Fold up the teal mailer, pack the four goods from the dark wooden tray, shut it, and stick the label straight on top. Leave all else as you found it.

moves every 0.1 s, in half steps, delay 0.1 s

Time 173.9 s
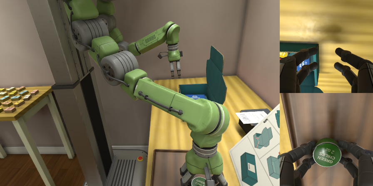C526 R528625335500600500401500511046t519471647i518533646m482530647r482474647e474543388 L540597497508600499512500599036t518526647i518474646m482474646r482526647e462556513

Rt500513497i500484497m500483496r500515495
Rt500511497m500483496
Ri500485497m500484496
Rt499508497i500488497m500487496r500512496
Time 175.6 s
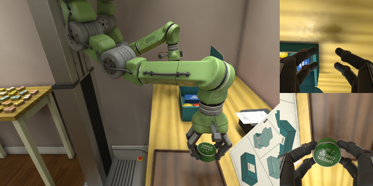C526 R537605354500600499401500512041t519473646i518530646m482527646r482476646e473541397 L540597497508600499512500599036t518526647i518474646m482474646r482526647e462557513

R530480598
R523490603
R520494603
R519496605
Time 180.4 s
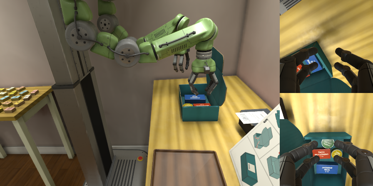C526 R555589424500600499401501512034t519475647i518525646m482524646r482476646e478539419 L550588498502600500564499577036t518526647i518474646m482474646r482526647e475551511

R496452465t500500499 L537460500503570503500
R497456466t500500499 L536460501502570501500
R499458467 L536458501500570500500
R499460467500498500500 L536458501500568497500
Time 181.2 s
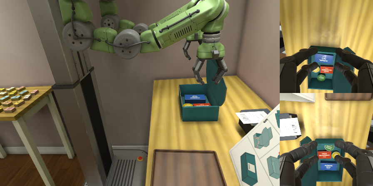C526 R557571410501600500401501512035t518474646i518525646m482526646r482474647e481530415 L567572498500600501599500489036t518526647i518474646m482474646r482526647e493534509

R570490491 L574490486e563462490
R566504496e561476496 L566504487e536478494
R548516499 L547516490
R523528501 L522530492
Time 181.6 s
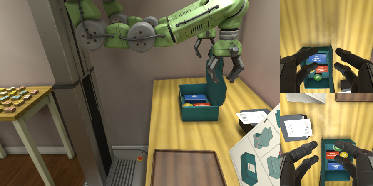C526 R570571408499600500401499512035t518474646i518525646m482526646r482474647e493525413 L582571495500600501598500481036t518526647i518474646m482474646r482526647e506526507

R502542501 L501542498
R494548500 L494548500
R494546500 L494546500
R499530502 L497530500
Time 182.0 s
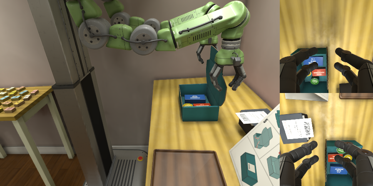C526 R572580408500600499401500512035t518474646i518525646m482526646r482474647e495527413 L584580495500600501598500482036t518526647i518474646m482474646r482526647e508529506

hold
hold
hold
hold
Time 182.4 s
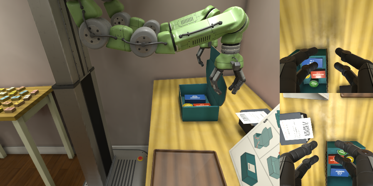C526 R572583408500600499401500512035t518474646i518525646m482526646r482474647e495529413 L584583495500600501598500482036t518526647i518474646m482474646r482526647e508531506

hold
R496498499
L497496500
hold
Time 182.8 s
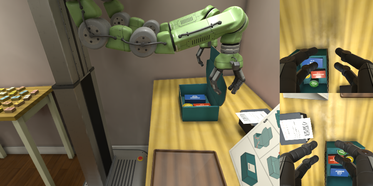C526 R572583408500600499401500512035t518474646i518525646m482526646r482474647e495529413 L584583495500600500598500482036t518526647i518474646m482474646r482526647e507531506

hold
hold
Rt500504500i500496500m500495500r500505500 Lt500495500i500505500m500504500r500494500
hold
Rt500504500i500496500r500505500 Lt500495500m500504500
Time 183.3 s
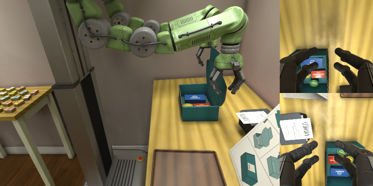C526 R572583408500600499401500512032t518476646i518524646m482524646r482476647e495529413 L584583495500600500598500482032t518524647i518476646m482475646r482524647e507531506

Rt500504500i500496500m500495500r500505500 Lt500495500i500505500m500504500r500494500
Rt500504500i500496500m500495500r500505500 Lt500495500i500505500m500504500r500494500
Rt500504500i500496500r500505500 Lt500495500m500504500
Rt500504500i500496500m500495500r500505500 Lt500495500i500505500m500504501r500494500
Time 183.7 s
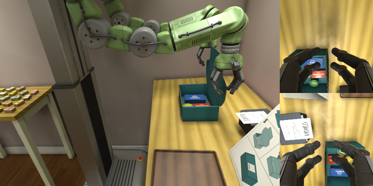C526 R572583408500600499401500512022t518481646i518519646m482518646r482482647e495529413 L584583495500600500598500482020t518517647i518482646m482480646r482517647e507530506

Rt500504500i500496500m500495500r500505500 Lt500495500i500505500m500504501r500494500
Rt500504500i500496500r500505500 Lt500495500i500505500m500504500r500494500
Rt500504500i500496500m500495500r500506500 Lt500495500i500505500m500506500r500494500
Rt500504500i500496500m500495500r500506500 Lt500495500i500505500m500506500r500494500
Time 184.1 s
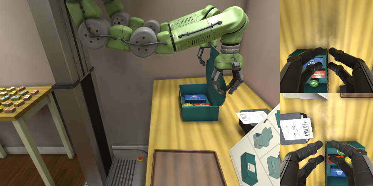C526 R572583408500600499401500512013t518486646i518515646m482513646r482487647e495529413 L584583495500600500598500482008t518511647i518487647m482484647r482511647e507530506

Rt500504500i500496500m500495500r500506499 Lt500495500i500505500m500505500r500494499
Rt500504500i500496500m500495500r500506499 Lt500495500i500505500m500506500r500498499
Rt500504500i500496500m500495500r500504500 Li500505500m500506500
Rt500504500i500496500m500500499r500501500 Li500505500m500503500
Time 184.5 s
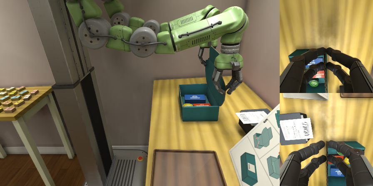C526 R572583408500600499401500512003t518491646i518510646m482509647r482493647e495529413 L584583495500600500598500482000t518506647i518492647m482491647r482508647e507530506

Rt500504500i500496500m500500499r500500499 Lt500495497i500508496m500507496r500491496
Rt500504500i500496500r500500499 Lt500496498i500505497m500505497r500492497
Rt500501499i500497498m500494498r500506497
Rt500507496i500488494m500485494r500515494 Lm500504498
Rt500502499i500496498m500493498r500507498
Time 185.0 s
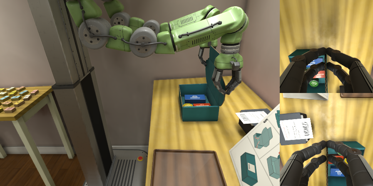C526 R572583408500600499401500512000t518494647i518508647m482510647r482493646e495529413 L584583495500600501598500482000t518505647i518493647m482491647r482507646e507531506

Lr500494498
Rt500501499
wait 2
R486498501501520496500 L486500501498480493500t500498499i500504498
R475500505501540490500 L474500499496458489500
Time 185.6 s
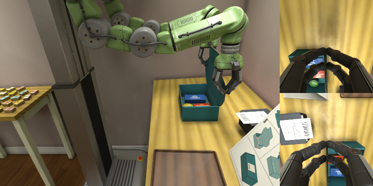C526 R572583408501600499401501513000t518494646i518507646m482509647r482493647e495529413 L584583495501600500599499484000t518505647i518493647m482491647r482506647e507531506

R469500508502548488500 L469500497495448491500t500498498
R471500512502550491500t500509496i500487493m500484492r500516492 L468502494495446493500
R474500515504552493500t500516492i500478487m500474486r500526485 L471502491494446495500t500490495i500514493m500515493r500484492
R477500518505552494500t500519489i500475484m500470482r500530481 L473502488494448495500t500483491i500524486m500524486r500474485
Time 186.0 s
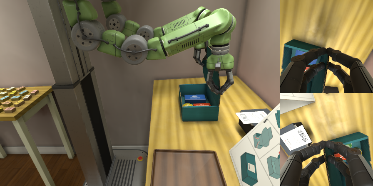C526 R566583409508600499412508547000t519493646i518505645m482508647r482494647e487535414 L578583495508600499597492522000t518506646i518493646m482491646r482507647e499537507

R478500520507552495500t500519490m500471483r500529482 L473500485493448496500t500480489i500527484m500528484r500470482
R479500522507552495500t500518490i500477486 L473500482493448496500r500471482
R484500526507552495500 L476500479493448496500
R487500528507552495500 L478500476491446498500
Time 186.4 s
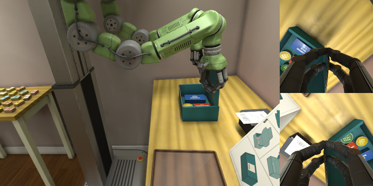C526 R562583413512599498438509578000t519494645i518504645m482507646r482494647e480540415 L573584492513599499581490558000t518504646i518494645m482493645r482506646e493542507

R490500528508550494500 L482500475490446497500
R492500528509550495500 L485500472490448497500
R493502530509552495500 L486502473490448499500
R493502530509552495500 L485502474490448499500m500525485
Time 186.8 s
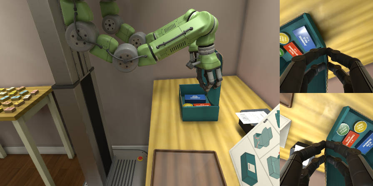C526 R560584418515599498472506596000t519495645i518504645m482506646r482493647e477543417 L570584488516599498552493585000t518504646i518494645m482494645r482506646e489545507

R491502529509552495500 L485502474490448497500
R492502528509550495500 L483502473490450497500
R488504527508546494500 L481504476491454495500
R484508523506538490500 L479508482491460492500
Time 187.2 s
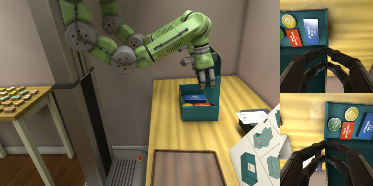C526 R559584423518598498510500599000t519495645i518504644m482506646r482493647e475546419 L567584483518598498516499599000t518504646i518494645m482494645r482506646e486547505

R472516518503524484500 L466516490492476485500
R461524512499510476500 L459524499495490478500
R455534507498500472500 L455534504496500473500
R456540505496494471500 L456540505496504471500
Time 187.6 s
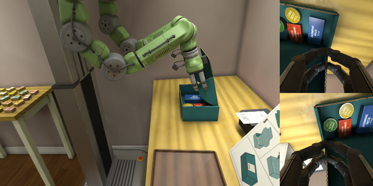C526 R553588426531595495525497597000t519495645i518505644m482506646r482494647e463551419 L560588481531595497500503600000t518504646i518494645m482493645r482506646e475553507

R463544503493494471500 L462544508497506469500
R466548503492494469500 L466546506499508467500
R469550500492492469500 L471550507499508467500
R473550501493492471500 L474548507499508470500
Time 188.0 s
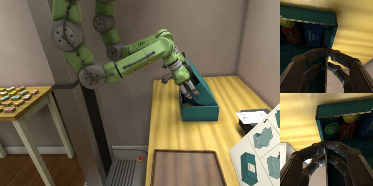C526 R546597427552585492521497598000t519495645i518505644m482506646r482494646e442557416 L553597483552585494505503600000t518504646i518494645m482493645r482506646e454558515

R483532501497494482500 L482532503500506482500
R492514501
R497504500500498500500i500476486
hold
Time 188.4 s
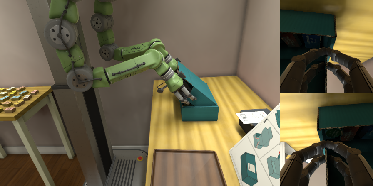C526 R543602427562578492517497598000t519495645i518505644m482506646r482494646e430557413 L551602484561579492508503600000t518504646i518494645m482493645r482506646e443558520

Lt500482490i500525485r500472483
Lt500490494i500516491m500516491r500481489
Lt500506499i500498498m500498498r500501497
Lt500517501i500484501m500485501r500515500
Lt500518502i500482502m500483502r500517501
R499502502 Lm500485502r500517501
